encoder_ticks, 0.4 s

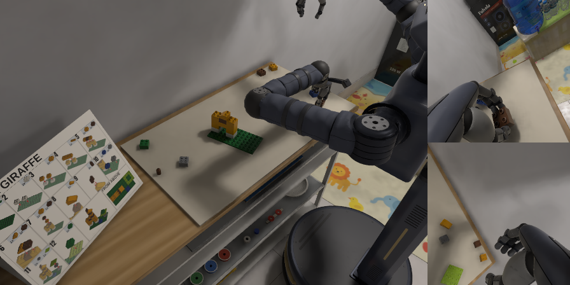R joints 103 54 -68 92 89 -86 15, 569 -262 330, 0 0 -100, 91 42 0, 44, tips 15 17 124, 21 76 125, 4 76 125, -12 77 122, -28 79 109. L joints 83 9 -93 106 67 -53 24, 384 -159 54, 0 0 -100, -21 98 0, 26, tips 15 -25 124, 24 -66 125, 6 -66 125, -10 -40 59, -21 -40 53. Torso joints 568. Camera -72 937 889, 50 -51 -70, -71 -70 0
3215,2662,1272,3097,3064,1072,2218,44,15,17,124,21,76,125,4,76,125,-12,77,122,-28,79,109,2987,2151,985,3253,2812,1445,2324,26,15,-25,124,24,-66,125,6,-66,125,-10,-40,59,-21,-40,53,568

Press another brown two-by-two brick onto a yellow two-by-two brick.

3216,2661,1273,3095,3065,1071,2218,44,15,17,124,21,76,125,4,76,125,-12,77,122,-28,79,109,3039,2348,1024,3328,2964,1443,2172,11,17,-52,115,22,-52,121,5,-53,119,-11,-42,57,-21,-41,52,567
